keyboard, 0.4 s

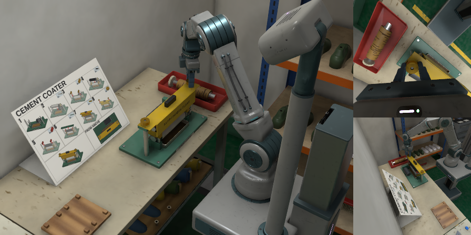R 59 1032 1529, -1 100 0, 16 0 -99, 32. Base. Camera 1208, 0 62 78, 100 -1 0

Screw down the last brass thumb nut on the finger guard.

> e16 x10
